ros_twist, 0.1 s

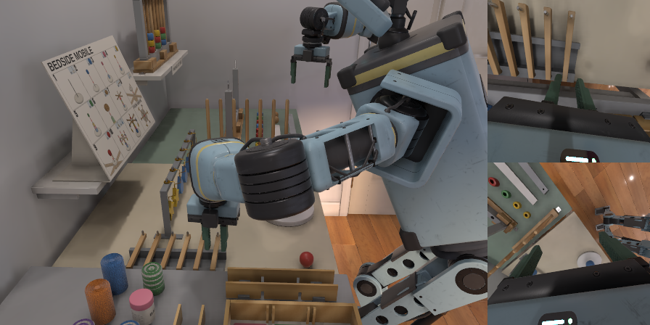R 404 -297 323, 0 0 -100, -100 3 0, 110. L 398 378 89, -1 0 -100, -95 -30 0, 28. Base. Camera 6 1000 653, 41 -80 -43, -89 -45 -1

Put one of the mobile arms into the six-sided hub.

right_twist: {linear: {x: 0.000, y: 0.000, z: 0.000}, angular: {x: 0.00, y: 0.00, z: 0.00}}
right_gripper: {position: 0.110}
left_twist: {linear: {x: 0.004, y: 0.031, z: -0.076}, angular: {x: -0.02, y: 0.04, z: 0.34}}
left_gripper: {position: 0.028}
cmd_vel: {linear: {x: 0.000, y: 0.000}, angular: {z: 0.00}}
